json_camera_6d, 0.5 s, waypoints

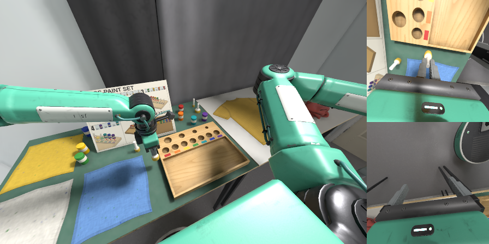R 618 156 411, 0 75 66, -92 26 -29, 110. L -120 116 492, 0 74 67, 39 61 -69, 9. Base. Camera 531, 0 -75 -66
{"right": {"position": [0.618, 0.156, 0.411], "rotation": [0.389, 0.609, -0.692, -0.921, 0.256, -0.293], "gripper": 0.110}, "left": {"position": [-0.120, 0.116, 0.492], "rotation": [0.920, -0.265, 0.290, 0.393, 0.613, -0.686], "gripper": 0.009}, "base": [0.000, 0.000, 0.000]}

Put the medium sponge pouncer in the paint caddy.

{"right": {"position": [0.617, 0.156, 0.412], "rotation": [0.389, 0.609, -0.692, -0.921, 0.257, -0.292], "gripper": 0.110}, "left": {"position": [-0.022, 0.024, 0.597], "rotation": [0.920, -0.264, 0.291, 0.393, 0.612, -0.686], "gripper": 0.008}, "base": [0.000, 0.000, 0.000]}
